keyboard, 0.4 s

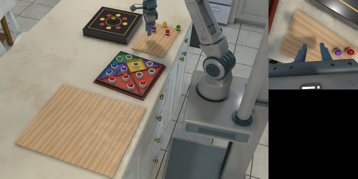R 77 1019 1518, -1 100 0, -17 0 98, 37. Base. Camera 1096, 0 69 72, 100 0 0

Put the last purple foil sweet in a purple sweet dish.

> d30 f7 w80
